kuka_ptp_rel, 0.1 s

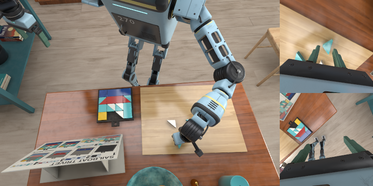R joints 137 53 -88 101 109 -107 51, 461 -294 408, 0 0 -100, 0 -100 0, 110. L joints 70 54 -51 81 66 -88 58, 521 433 55, 0 0 -100, 62 -78 0, 42. Torso joints 439. Camera 748 328 918, -40 -20 -89, -41 91 -2

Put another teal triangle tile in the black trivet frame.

; hold
